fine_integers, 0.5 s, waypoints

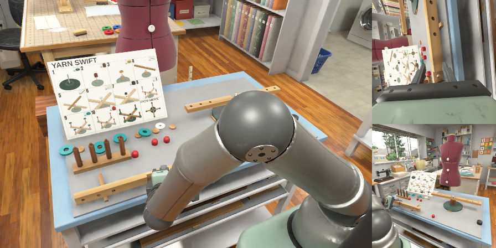R 394 300 64, 81 -37 -45, -47 4 -88, 43. Base. Camera -119 496 714, 70 -36 -62, -42 -91 5
39380,30001,6381,-14046,18477,-12550,4254,0,0,0

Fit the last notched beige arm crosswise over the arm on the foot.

41213,28556,6804,-18269,20707,-5903,4254,-6,0,0
